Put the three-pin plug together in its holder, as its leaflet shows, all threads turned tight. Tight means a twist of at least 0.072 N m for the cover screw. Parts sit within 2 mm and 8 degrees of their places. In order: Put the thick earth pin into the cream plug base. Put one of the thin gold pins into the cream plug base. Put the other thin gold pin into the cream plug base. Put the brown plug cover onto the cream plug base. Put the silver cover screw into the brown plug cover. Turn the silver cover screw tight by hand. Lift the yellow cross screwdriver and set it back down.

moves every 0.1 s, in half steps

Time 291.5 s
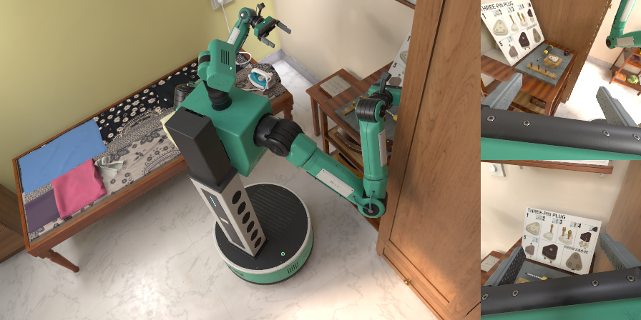C552 R588740492564525573577480439110e551812417 L487764617569531434432497427110e389811620

R496498500 L498498499500500500497
R490494501500498500500 L500502500502498505500
R478490506497496501500 L505506498505492512490
R458484514495492502500 L512514502508484523500
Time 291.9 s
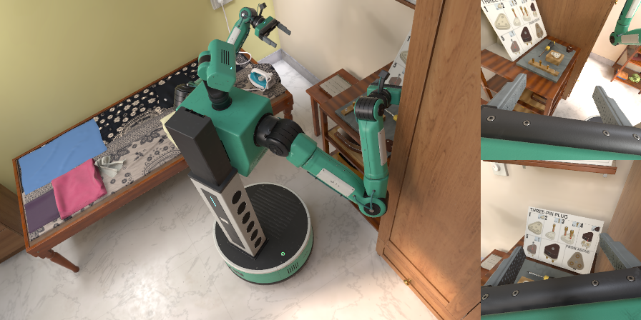C552 R585739493562527574578479441110e552811417 L488766617569536438435494424099e389810621

R437478523491486504500 L517524507513474534490
R424472527488482505500 L514536517516464541500
R417470528488480505500 L507542529518458542491
R412470527488480505500 L495546543517454539500
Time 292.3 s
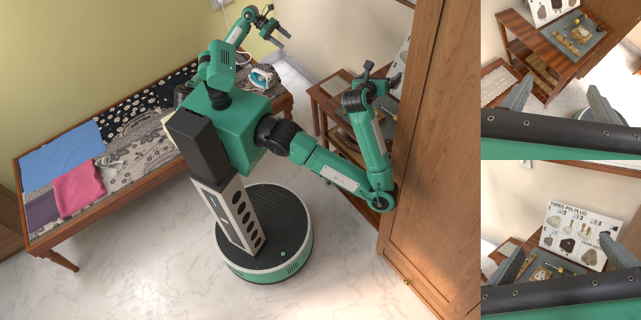C552 R569734499552534578586478453110e558798414 L492774622568563462460488409080e386801626

R410470526486480504500 L485548553518452535490
R410468524486478504500 L473548563519450528500
R411468522488478505500 L460546569519448524491e465488506
R409468521487478507500 L447542576517448518500
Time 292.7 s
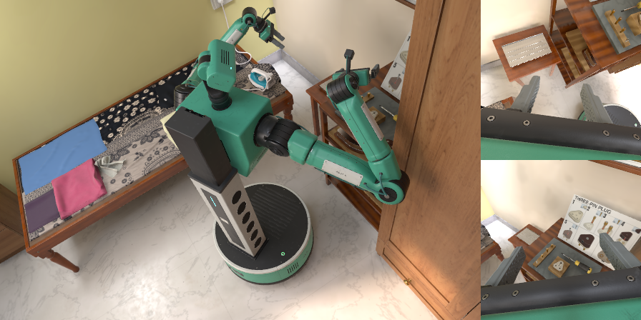C552 R551728504539544581592477468110e563778410 L486784636561579495498496400061e379797628

R408468518487480507500 L439542578516448516490
R407466516488480505500 L428538582517448511500
R407466516488478505500 L418536580514448508491
R408466514488478505500 L410534578511450504500
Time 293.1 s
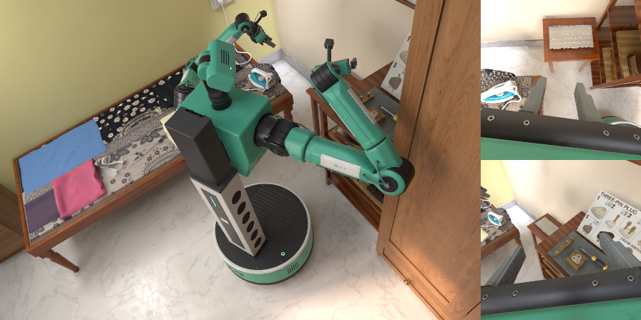C552 R533722508525553581596479484110e562755406 L471793653551582526535507407042e366796627

R407466511487478507500 L402532576511452501491
R411466509488478505500 L399530568511456497500
R417466507490480506500e476416498 L399528559510458494497
R432474504493484505500e482436504 L417524544506466494500
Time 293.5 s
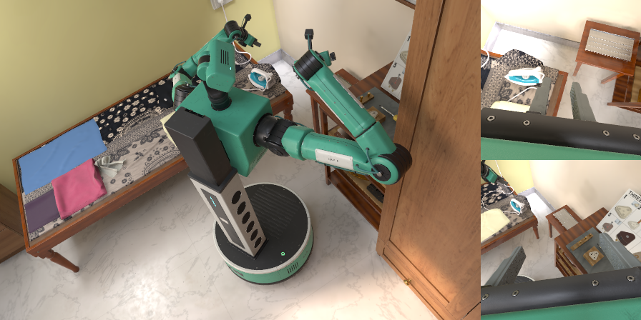C552 R515715509512561579598482499110e556734404 L450799667542578546563511423030e348797623

R451482503494488503500 L442518528502476496500e458506482
R475488500 L470508513501488498500e479506489
R489494499499496502500
L498498499
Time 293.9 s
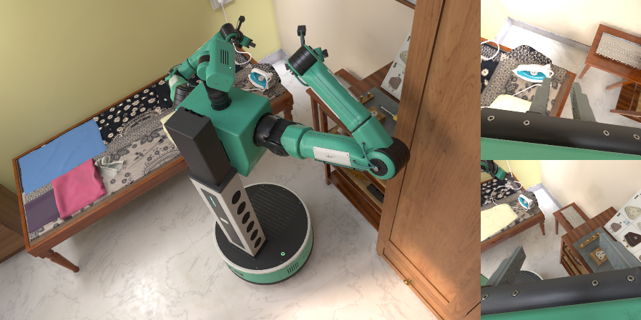C552 R510713510508563578599483504110e554727404 L444801670539578549569511429030e341798620

hold
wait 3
R497498496 L497498496
hold
R497498496
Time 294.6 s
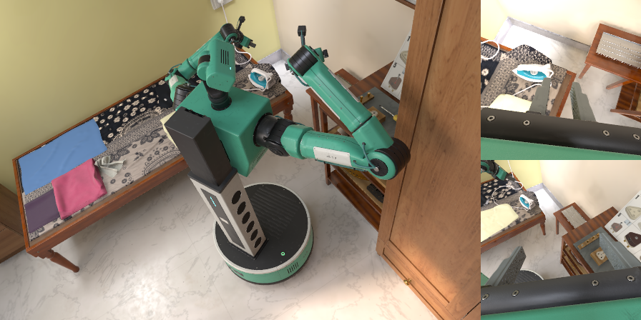C552 R510714510507562578599484504110e554727404 L444801670539578549569511428030e341798620

hold
L498498499
B500499499
B499495493
B498488482
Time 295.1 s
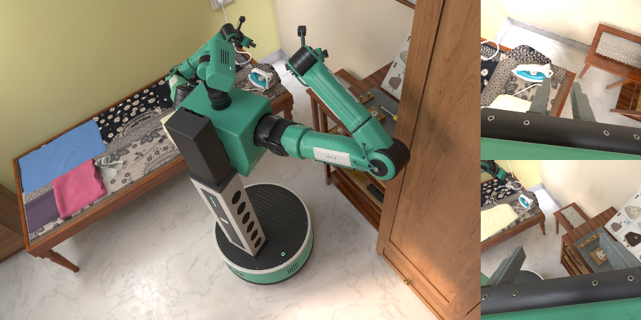C552 R510713509508563578599483503110e554727402 L446801669539578549568511428030e343798620

B497479469
B496471457
B494464447
B493458438
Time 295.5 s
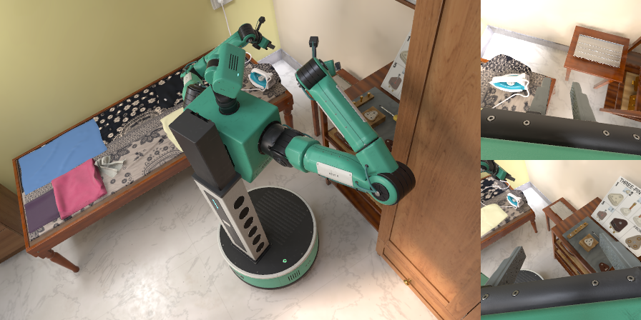C552 R521713490517563576598484492110e552728379 L476801656545578544559511420030e367798620

B492453431
B491450425
B490447421
B490447421
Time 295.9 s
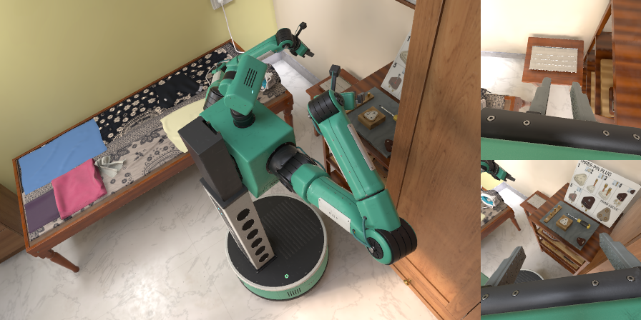C552 R534713452533563571594484471110e540727337 L525801624553578533541511409030e411798612

R497498496 B490448422
B490450424
B492453431
B493458439
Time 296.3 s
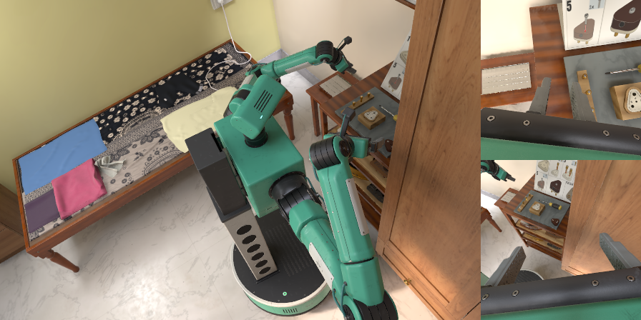C552 R538713410547562562586484451110e519727298 L567801581559578521520511403030e454798594

B494465448
B495472457
B497480469
B499488482
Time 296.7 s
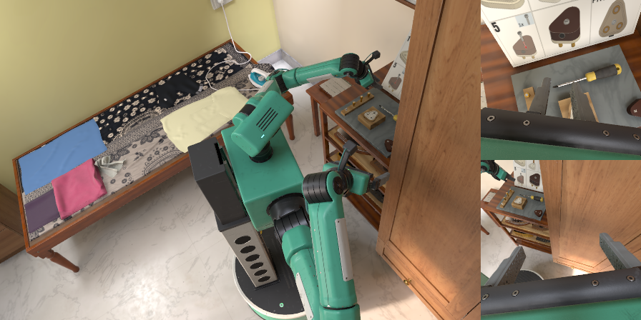C552 R536713388555562556579484441110e503727278 L586801554561578514508511401030e476798580

hold
hold
hold
hold
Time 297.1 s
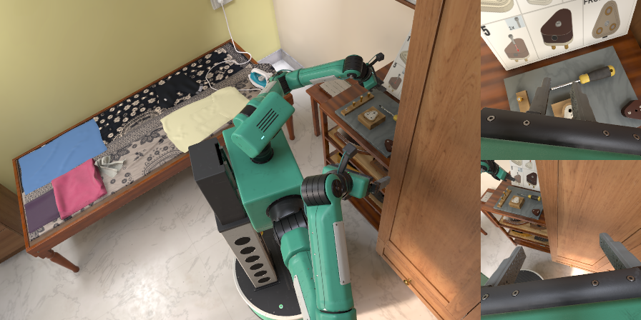C552 R536713386556563555578483440110e501727276 L589801550562578513506511401030e478798578

hold
hold
hold
hold
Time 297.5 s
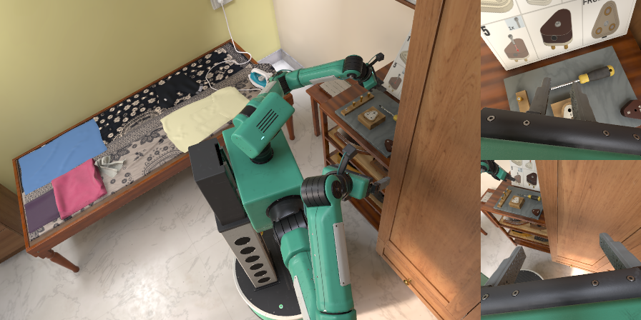C552 R536713385556562555578484440110e501727276 L589801550562578513506511401030e478798578

hold
L499498497
L502496496501500498500e503490504
L505496496504500497500e502478508
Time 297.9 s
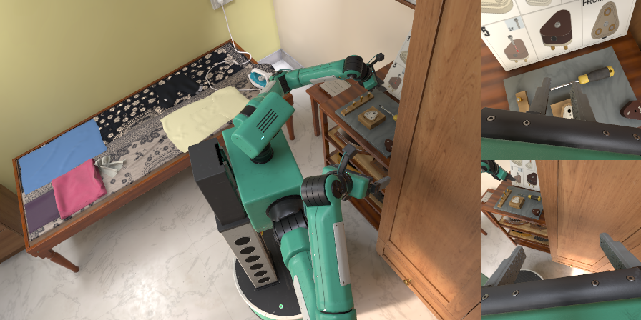C552 R536713385556562555578484440110e501727276 L589801549562577513507511401030e478797579

L506496494505498496500e500470512
L506496494503498495500e500464513
L505498496505498496500e498456517
L504502500505496496500e495450518
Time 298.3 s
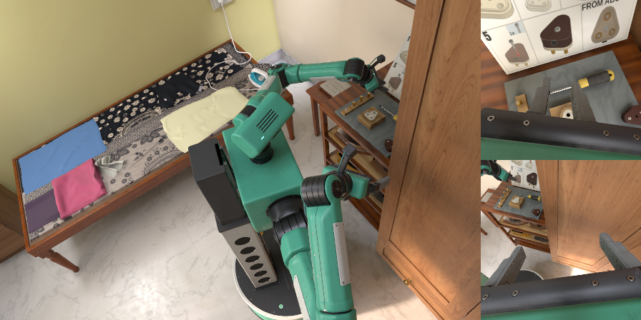C552 R536713385556562555578484440110e501727276 L591801548564575517509515401030e478789582

L502506505503494495500e489446519
L496510511503494495500e482442520
L489514519501494494500e476442519
L484518525498492495500e473442517
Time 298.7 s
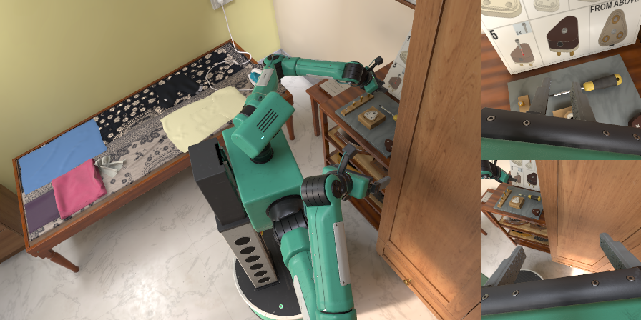C552 R536713385556562555578484440110e501727276 L590804552566572522515516402030e475777586

L478524531497490496500e472446514
L474526536496488498500e465448515
L467528539495488497500e465454510
L464530542493488496500e461460508
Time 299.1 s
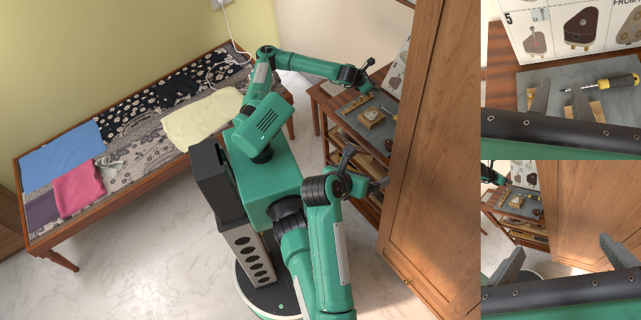C552 R536713385556562555578484440110e501727276 L585810560566571525524512404030e468766589

L462532541490488497500e459466508
L461530538489488499500e463474505
L461528534489488499500e465478506
L464526528489488499500e469482506
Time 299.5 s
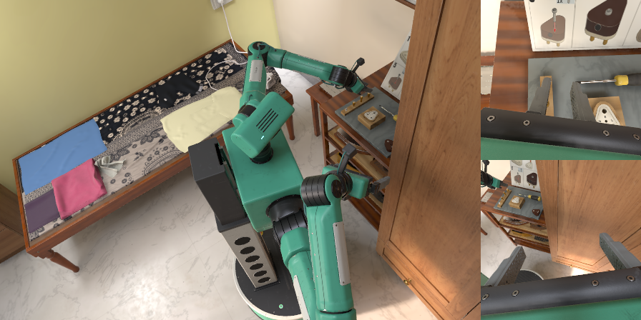C552 R536713385556562555578484440110e501727276 L577817568564572526532505406030e459760590

L470522522491490500500e473490504
L475518516494494499500e480492503
Re503500499 L483512511496496500500e487494500
L488506505e491498500
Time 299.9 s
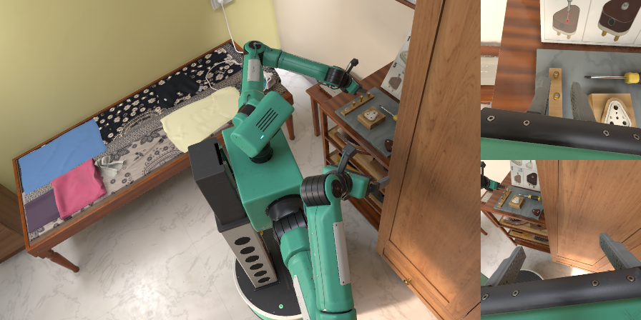C552 R536713385556562555578484440110e502727276 L573821571563573525537500407030e454758590

hold
L498498499
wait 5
L499498497
hold
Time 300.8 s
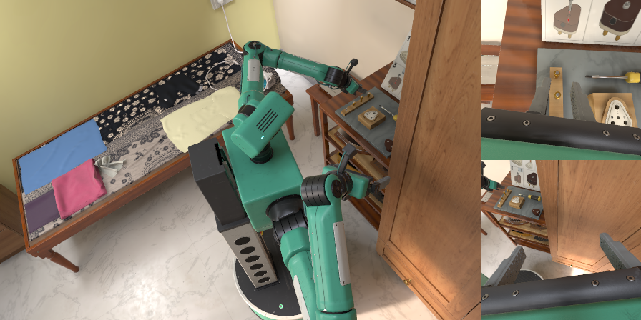C552 R536713385556562555578484440110e502727276 L572821571563573525537500407030e454758590

hold
L498500499500500500496
L498514499
L497530501501500498492
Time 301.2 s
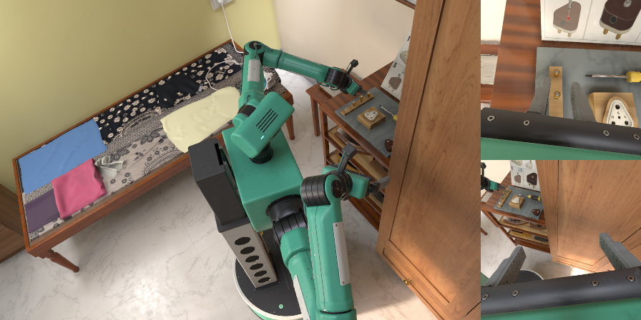C552 R536713385556562555578484440110e502727276 L573823571563573525537500407030e454759590

L497538501
L497538501
L498534499
L498526499
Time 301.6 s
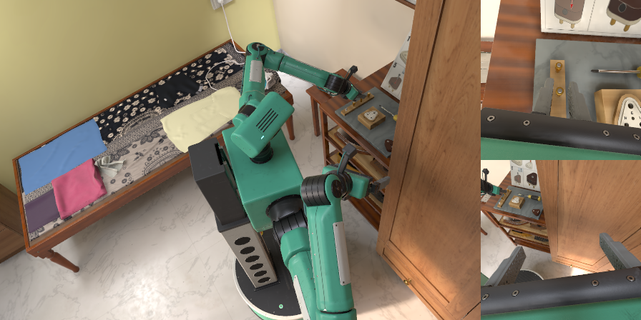C552 R536713385556562555578484440110e502727276 L572831571564573526537500407022e456761590

L498512499
hold
L498498499498500499500
L498498499498500499478
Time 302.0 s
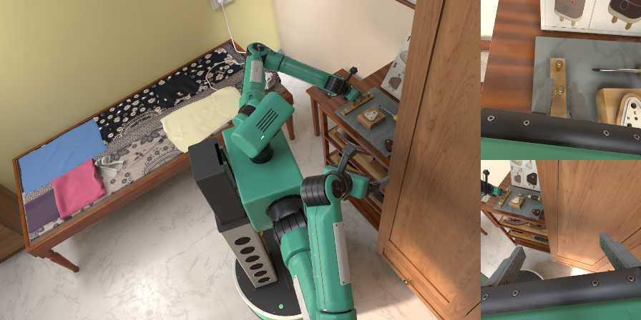C552 R536713385556562555578484440110e502727276 L572832571564573525537500407022e456761590

hold
hold
hold
L498496499
L498488499
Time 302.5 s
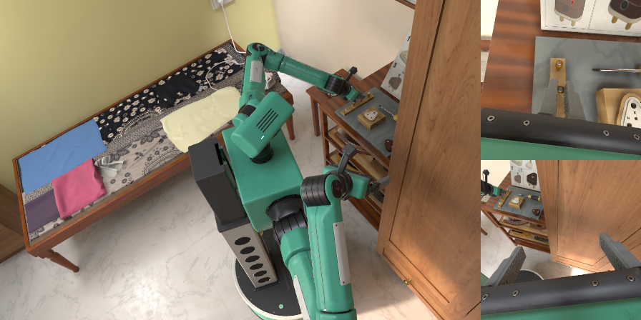C552 R536713385556562555578484440110e502727276 L572832571564573525537500407011e456761590

L498480499
L500472500e499488502
L500466500
L499450497
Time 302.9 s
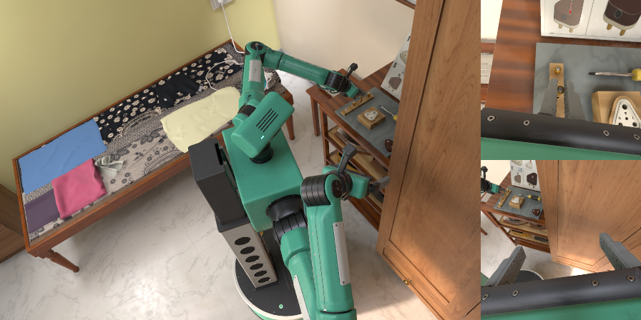C552 R536713385556562555578484440110e502727276 L573826571564573525537499407011e455759590

L501438489
L511444463
L521464436
L527484421e567490493
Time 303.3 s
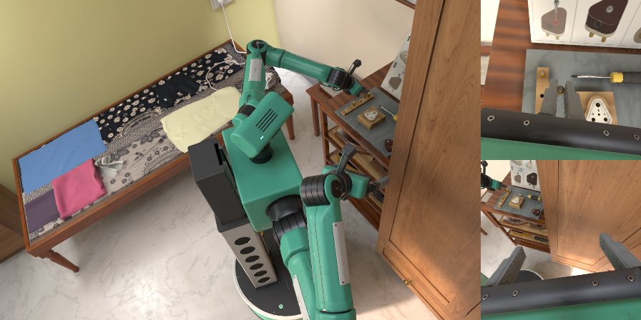C552 R536713385556562555578483440110e502727276 L576816562564573525537499407011e458758590

L530494416e578488490
L527500417
L522506426
L514514449
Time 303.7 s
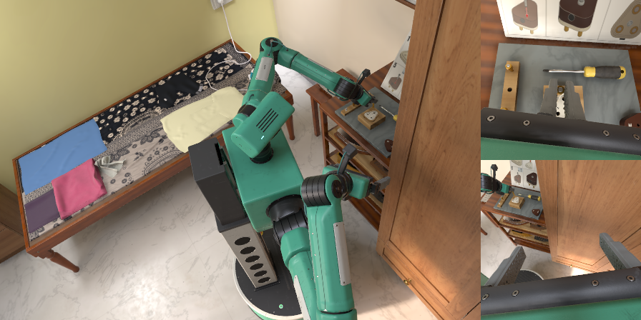C552 R536713385556562555578484440110e502727276 L581817546564573525537500407011e473757588

L508520473
L502516488
hold
hold
hold
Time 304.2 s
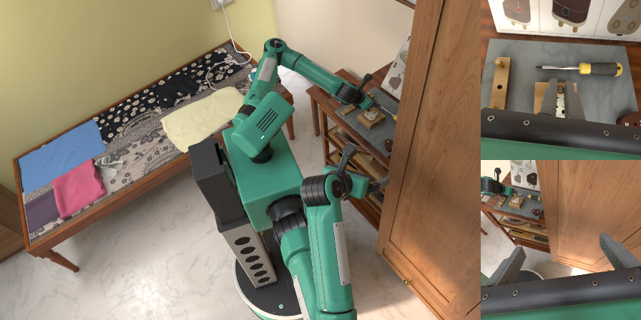C552 R536713385556562555578484440110e502727276 L582820543564573525537500407011e477758587

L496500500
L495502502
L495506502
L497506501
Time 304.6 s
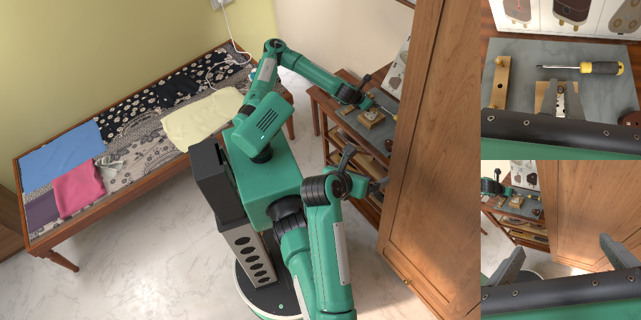C552 R536713385556562555578484440110e502727276 L581821544564573525537500407011e477758587

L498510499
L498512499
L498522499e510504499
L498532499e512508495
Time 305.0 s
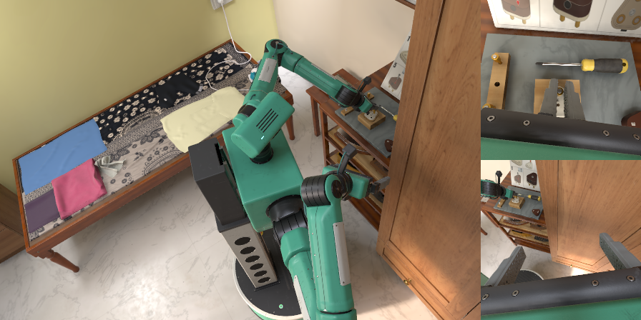C552 R536713385556562555578484440110e502727276 L582825543564573525537500407000e477759587

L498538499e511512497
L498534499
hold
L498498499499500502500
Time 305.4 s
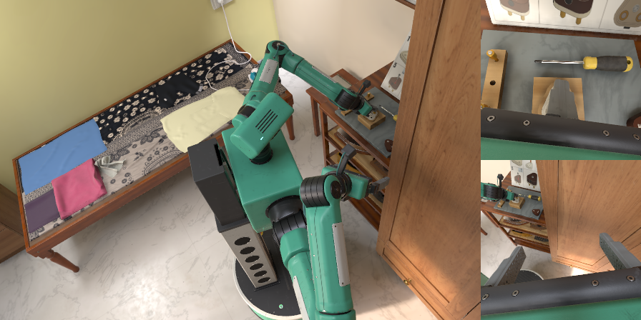C552 R536713385556562555578484440110e502727276 L582828543565572526537500407000e479761586

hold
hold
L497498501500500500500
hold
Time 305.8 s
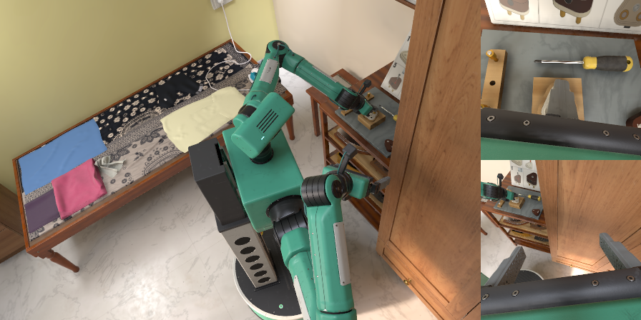C552 R536713385556562555578484440110e502728276 L582828543564572526537500407000e479761586

L497492501500500500512
L497474501
L487464511500500500512
L467474536
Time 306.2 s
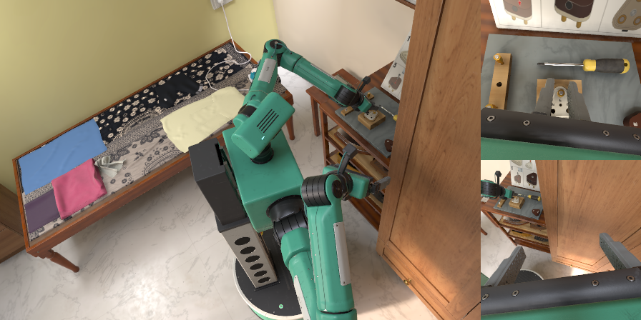C552 R536713385556562555578484440110e502727276 L580824545564572525537500407020e476759587

L447490560499500502505
L437502570e407498516
L437508570499500502504e410500510
L441514566e416504504
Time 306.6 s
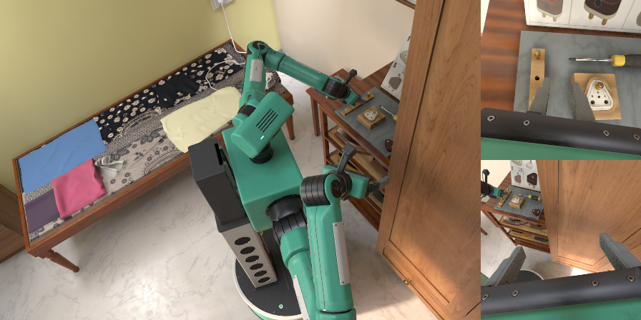C552 R536713385556562555578484440110e502727276 L568825560563573525537500407029e458759590

L452518554501500503500e433504502
L471524532
L486526513499500502500
hold
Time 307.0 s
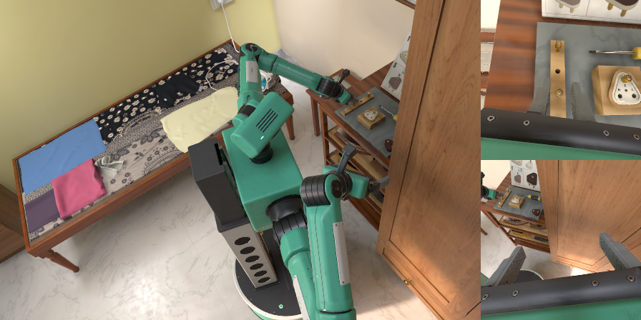C552 R536713385556562555578484440110e502727276 L563830566562574525537500407029e448760590

L497502501
hold
hold
L500508500500500500493
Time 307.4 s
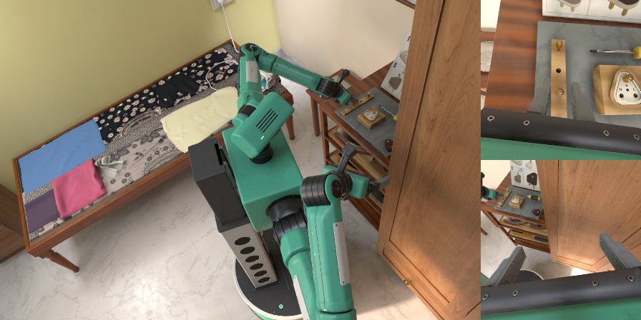C552 R536713385556562555578484440110e502727276 L562830566562574525537500407029e448760590

L501518498
L499520497
L496516498
L498508499
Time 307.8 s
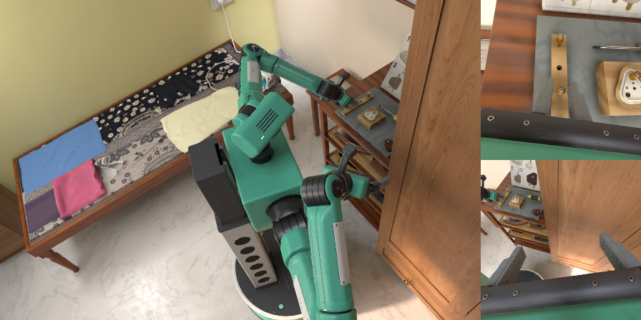C552 R536713385556562555578484440110e502727276 L562834566562574525537500407022e449761590

hold
hold
L498498499500500500478
hold
hold
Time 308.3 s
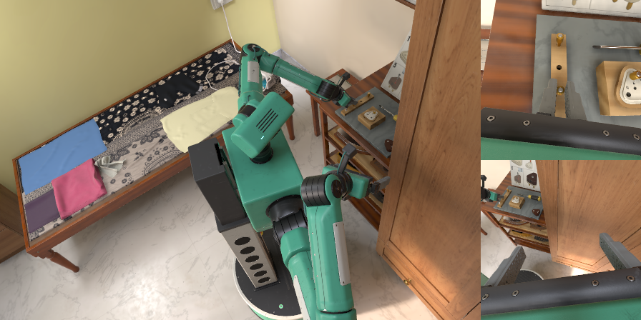C552 R536713385556562555578484440110e502727276 L563834566562574525537500407012e450761590

hold
L498496499
L498488499
L498480499
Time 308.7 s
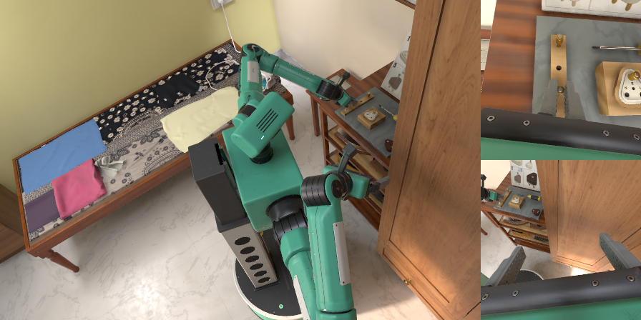C552 R536713385556562555578484440110e502727276 L563833566562574525537500407011e450761590

L498470499
L498462499
L501448494
L508436486
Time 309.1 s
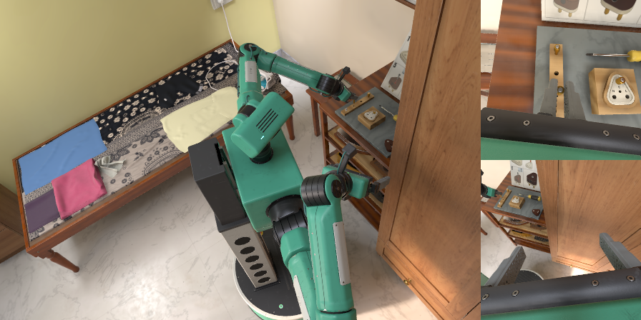C552 R536713385556562555578484440110e502727276 L563824565562574525537500407011e448760590

L519446460
L534468434e567486498
L541488420501498498500e588486498
L542498418e599490490
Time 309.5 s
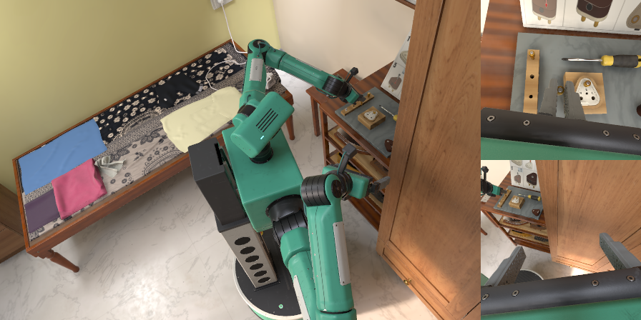C552 R536714385556563555578484440110e502727276 L570818552562574525537500407011e459757590

L540502419
L536504426
L524514447
L512520470
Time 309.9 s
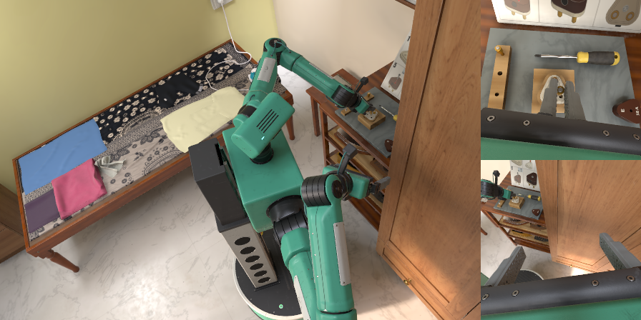C552 R536713385556563555578484440110e502727276 L577821538562574526538500407011e477758587

L504516489
hold
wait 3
L497498501
L496498503
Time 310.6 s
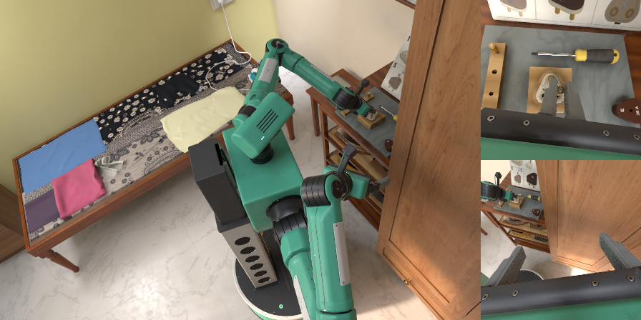C552 R536713385556562555578484440110e501728276 L577822537562574525537500407011e479759587

hold
hold
hold
L498500499
L497502496
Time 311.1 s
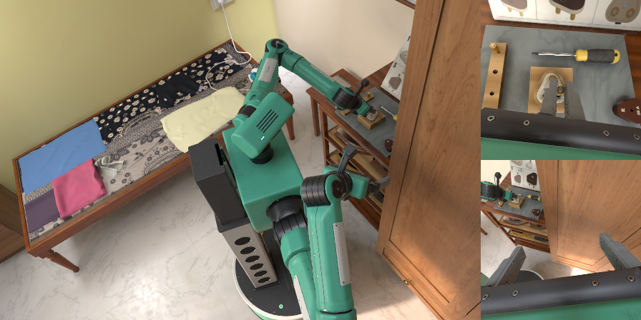C552 R536713385556562555578484440110e501728276 L577822538562574525538500407011e478759587

L497504496
L496506498
L497510501
L497514501
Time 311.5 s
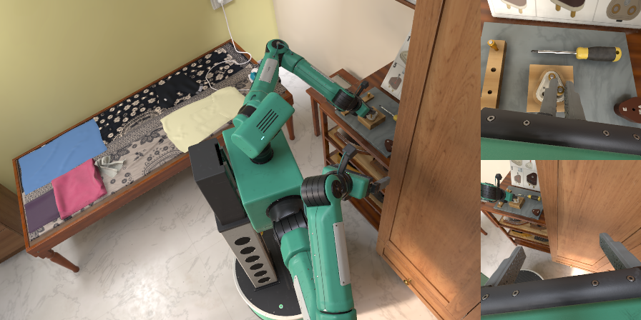C552 R536713385556562555578484440110e502728276 L577825537562574525537500407011e479759587

L498520499
L498524499e507502499
L498526499
L498524499
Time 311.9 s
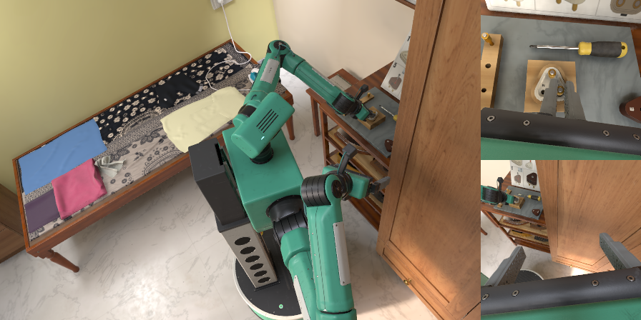C552 R536713385556562555578484440110e502727276 L577829537562574525538500407011e480761586

L498516499
hold
hold
hold
L497502501499500502510
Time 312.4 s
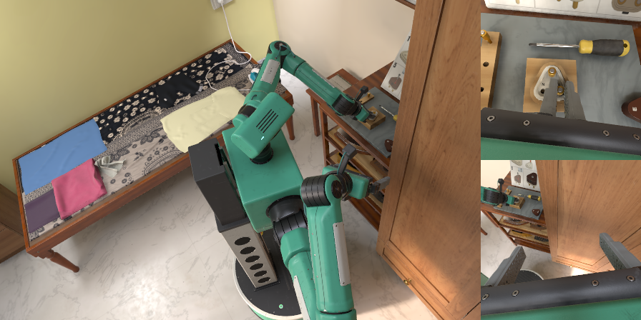C552 R536713385556562555578484440110e502728276 L577831537563574526538500407011e480762586

L497502501499500502505
hold
L498500499
L498488499
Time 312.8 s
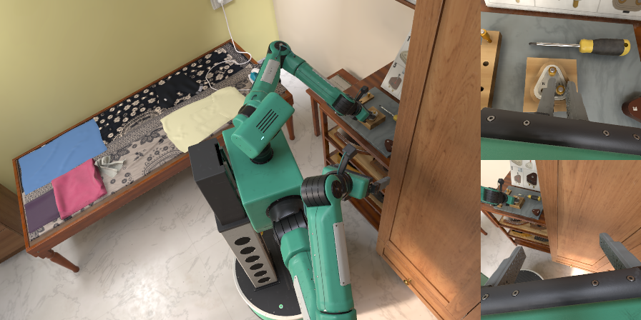C552 R536713385556562555578484440110e502728276 L577831537562574525538500407016e480762586

L498468499
L501456519501500498503
L505466550
L509480580501500498504
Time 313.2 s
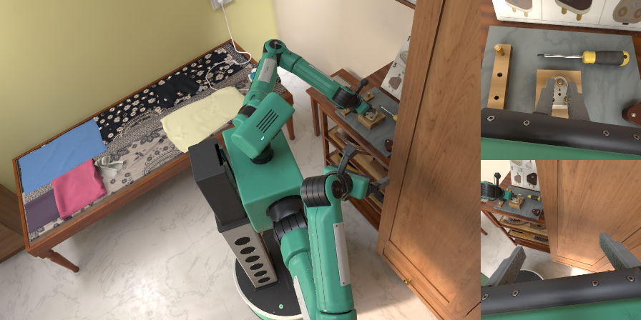C552 R536713385556562555578484440110e502728276 L578824544562574525537500407022e476759587

L510492594e448494512
L510500599501500498504e453496511
L510504599502500496500e459498509
L510506594502500496503e465500506
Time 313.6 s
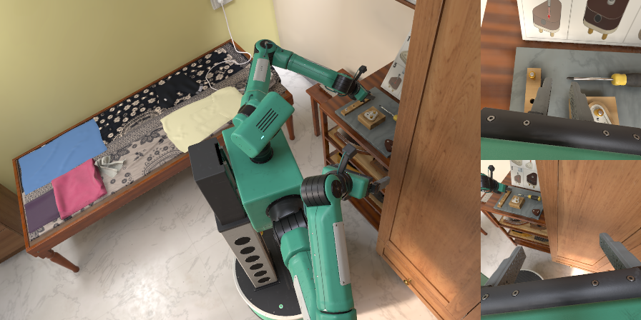C552 R536713385556562555578484440110e502727276 L581825565564573526537500407029e466759589

L509506589e472502505
L506514569501500498500e485504503
L502524538e497504501
L501522514
